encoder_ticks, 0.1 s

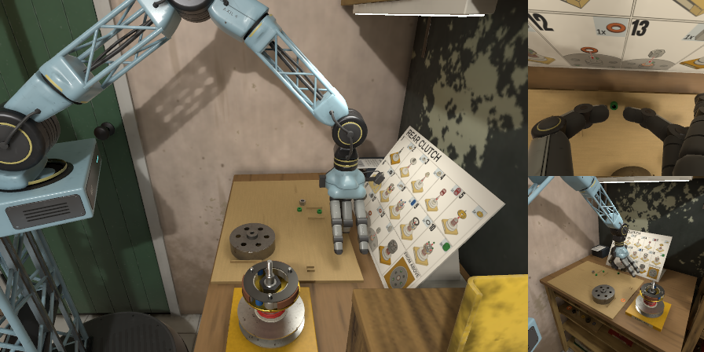R joints 6 52 -18 87 18 43 83, 779 -234 40, 0 -3 -100, -40 -92 3, 21, tips 0 -23 158, 30 124 157, 0 21 160, -30 124 157. Torso joints 529. Camera 329 -831 570, 31 83 -46, 93 -37 -4
2113,2642,1847,3042,2254,2535,2995,21,0,-23,158,30,124,157,0,21,160,-30,124,157,529

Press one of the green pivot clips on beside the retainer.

2114,2642,1847,3043,2255,2533,2993,21,0,-23,158,30,125,157,0,21,160,-30,124,157,529
